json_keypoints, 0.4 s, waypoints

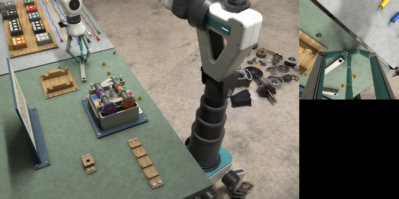R 387 -535 12, 0 0 -100, -100 0 0, 10, tips 0 -12 199, 9 6 200, -9 5 200. Camera 760 571 777, -42 -60 -68, -82 57 0
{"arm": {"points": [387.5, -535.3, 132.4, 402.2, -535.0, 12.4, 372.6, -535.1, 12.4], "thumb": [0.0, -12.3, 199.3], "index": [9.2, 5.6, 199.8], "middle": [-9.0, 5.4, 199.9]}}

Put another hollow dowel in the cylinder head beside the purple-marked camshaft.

{"arm": {"points": [394.1, -514.2, 165.1, 403.8, -513.9, 45.1, 383.8, -513.8, 45.1], "thumb": [0.0, -5.2, 197.3], "index": [-0.1, 0.4, 196.4], "middle": [0.3, 0.2, 196.4]}}
